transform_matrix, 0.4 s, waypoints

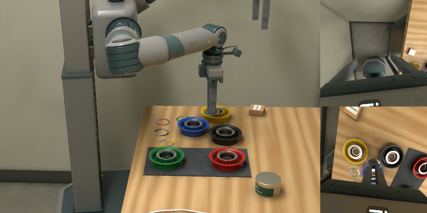R 355 -494 78, 0 -1 -100, 0 -100 1, 12. L 622 -85 261, 0 0 -100, 0 -100 0, 128. Camera 37 -2129 845, 8 91 -41, 100 -9 -2
right matrix: 1.000 0.000 -0.002 0.355 0.000 -1.000 -0.006 -0.494 -0.002 0.006 -1.000 0.078; gripper: 0.012
left matrix: 1.000 0.001 -0.003 0.622 0.001 -1.000 0.003 -0.085 -0.003 -0.003 -1.000 0.261; gripper: 0.128

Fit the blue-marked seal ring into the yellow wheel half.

right matrix: 1.000 0.001 -0.001 0.369 0.001 -1.000 0.001 -0.455 -0.001 -0.001 -1.000 0.078; gripper: 0.013
left matrix: 1.000 0.001 -0.002 0.622 0.001 -1.000 0.001 -0.085 -0.002 -0.001 -1.000 0.261
